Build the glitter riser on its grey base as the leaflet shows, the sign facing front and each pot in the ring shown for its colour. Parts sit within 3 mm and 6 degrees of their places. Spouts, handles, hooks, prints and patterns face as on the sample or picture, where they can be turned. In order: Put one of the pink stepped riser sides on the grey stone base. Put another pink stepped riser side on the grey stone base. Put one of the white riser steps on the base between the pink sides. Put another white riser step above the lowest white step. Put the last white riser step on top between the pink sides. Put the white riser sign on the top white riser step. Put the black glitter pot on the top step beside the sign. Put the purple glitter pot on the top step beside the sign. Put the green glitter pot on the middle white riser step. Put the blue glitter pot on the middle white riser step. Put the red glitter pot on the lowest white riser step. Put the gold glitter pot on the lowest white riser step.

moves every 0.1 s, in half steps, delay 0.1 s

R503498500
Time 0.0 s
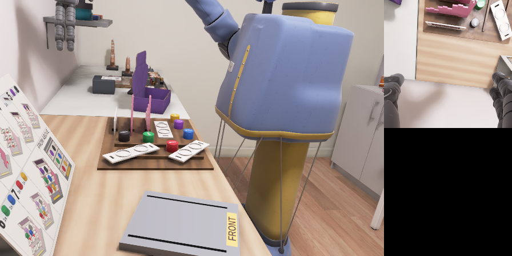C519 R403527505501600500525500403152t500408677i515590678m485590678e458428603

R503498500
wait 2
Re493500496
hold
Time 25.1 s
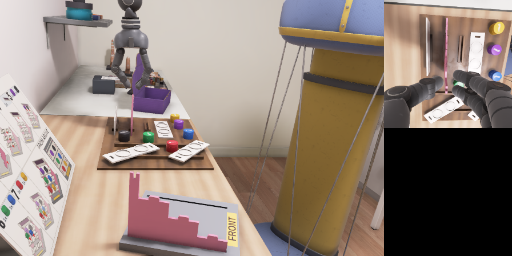C519 R456557510507600501598492517015t500481676i515518678m485518678e452423604

R502502501502498501500
hold
hold
R503510503
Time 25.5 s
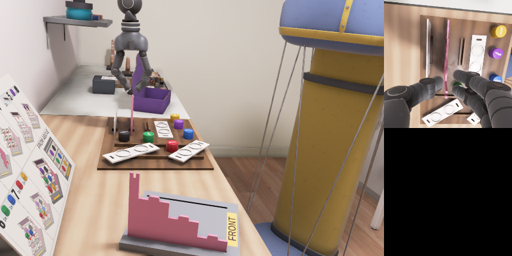C519 R456559511507600502598493519015t500481676i515518678m485518678e453424605

R503524500
R503542500
R504552498
R503552500
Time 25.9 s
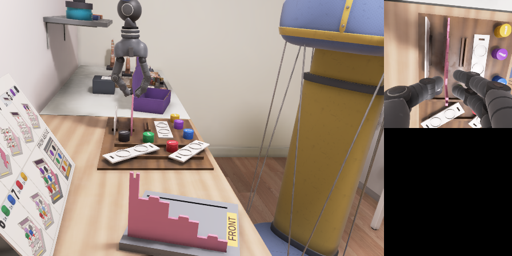C519 R456566511507600503598492518015t500481676i515518678m485518678e452426603

R503542500e496516483
R504536501
R503534500
R503530500
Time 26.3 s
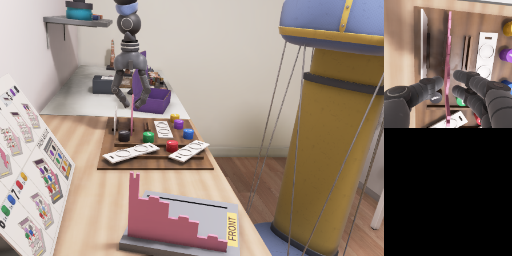C519 R456575511507600503598492519015t500481676i515518678m485518678e451430600

R503522500t500503500i500496500m500496500
R503512500t500504500
Ri500496500m500496500
Rt500504500i500495500m500495500
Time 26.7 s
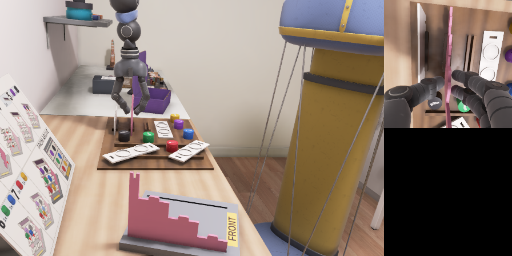C519 R456580511507600502598493519009t500483676i515515678m485515678e451433598

Rt500504500
Ri500495500m500495500
Rt500504500i500495500m500495500
R503494500t500499500i500499500m500499500
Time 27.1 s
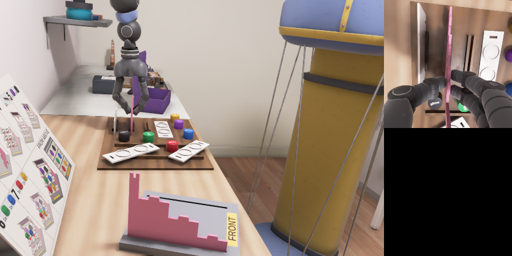C519 R456580511507600502598493519002t500486676i515511678m485511678e451433598

R503480500t500509496i500493497m500494497
R504462495502502501500t500519490i500486493m500487493
R511444475502512501500t500525486i500481490m500482491
R522436448500526503500e492478469
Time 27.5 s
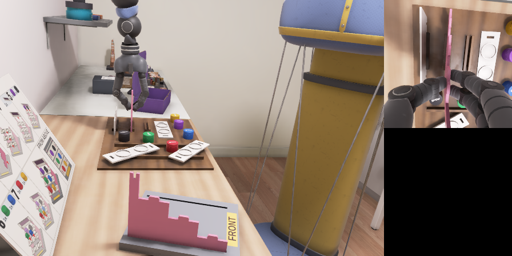C519 R456575510507600503598493517000t500488676i515510678m485510677e451431599

R534450416502542504500t500523488
R542468388500554506500
R546486378500558506500
R546494375499560504500e489514382
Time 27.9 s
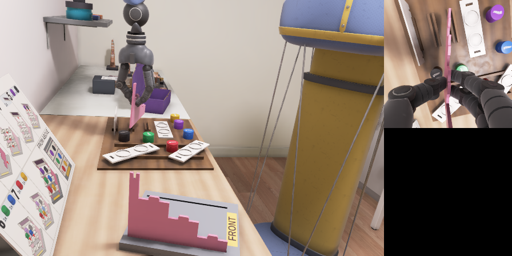C519 R463566491504600501599497485000t500488675i515510677m485510677e449429587

R550496376499562504500
R550496379498560506500
R549496378496562505500
R547496376495562503500e511524387
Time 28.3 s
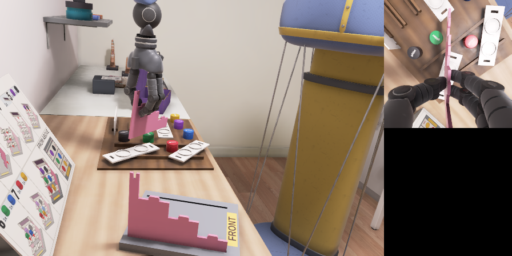C519 R472566464500600500583500443000t500488675i515510677m485510677e447432561

R547498376495560503500e517520384
R547496376495560506500
R549496378493560505500
R549498378493562502500
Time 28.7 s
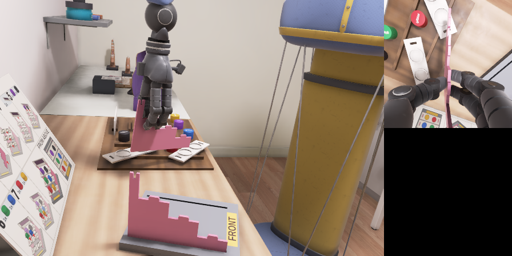C519 R482566438496600498550500413000t500488675i515510677m485510677e451437536

R546498378493562502500e539530388
R547500379492560503500e544524389
R543506394492552503500
R535512411493544502500
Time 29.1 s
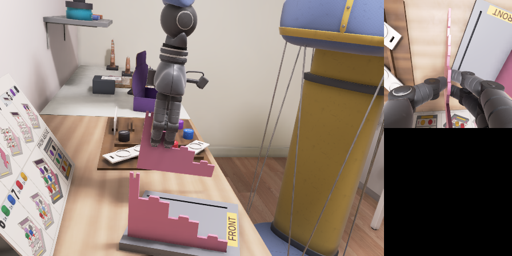C519 R491567412493600496508496400000t500488675i515510677m485510677e459443512

R522518445496528502500
R514518469496516502500
R505510491
hold
